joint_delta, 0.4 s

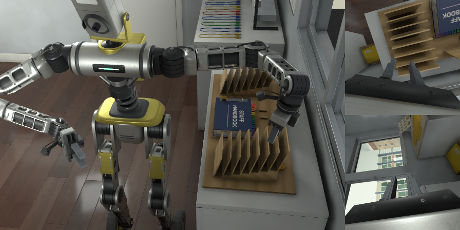R joints 66 55 -117 134 -64 -48 23, 373 -45 1020, 70 71 -1, 6 -7 -100, 30. L joints 85 105 -75 87 -79 106 -131, 249 580 1081, -4 -19 -98, -90 43 -4, 36. Torso joints 468. Base. Camera 1185 446 1894, -77 -16 -62, -17 98 -5

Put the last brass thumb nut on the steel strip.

L466480492309485470553500 B500500500
